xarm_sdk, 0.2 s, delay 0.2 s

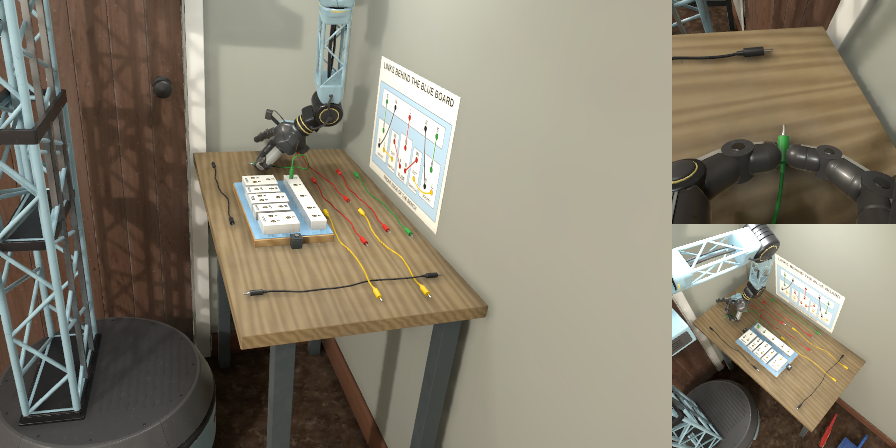R 453 256 10, -65 30 -70, 28 95 15, 3, tips 0 -15 158, 30 110 168, 0 12 161, -30 117 164. Camera 265 -1342 616, 24 86 -44, 97 -23 8
arm.set_servo_cartesian([453.2, 255.6, 10.3, 168.2, -44.2, 171.7])
arm.set_gripper_position(16)
arm.move_thumb(0.0, -14.6, 158.3)
arm.move_index(30.3, 110.2, 168.5)
arm.move_middle(0.0, 11.7, 160.7)
arm.move_ring(-30.3, 117.0, 163.6)

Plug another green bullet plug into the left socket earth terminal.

arm.set_servo_cartesian([454.5, 254.0, 22.8, 169.1, -44.5, 171.1])
arm.set_gripper_position(0)
arm.move_thumb(0.0, 0.3, 148.1)
arm.move_index(30.3, 98.9, 174.3)
arm.move_middle(0.0, -13.2, 143.6)
arm.move_ring(-30.3, 107.1, 171.2)
